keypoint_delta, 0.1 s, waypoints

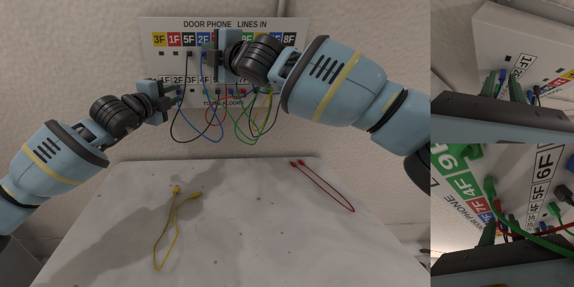R -23 42 548, -53 0 85, 0 100 0, 28. L -118 148 543, 46 -1 89, 0 -100 0, 28. Base. Head 2 31. Camera 1207, 0 51 86, 100 0 0

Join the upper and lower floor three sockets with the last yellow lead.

R511499481498502499498502497 L490499480500502500500502500 B500500500 E501501
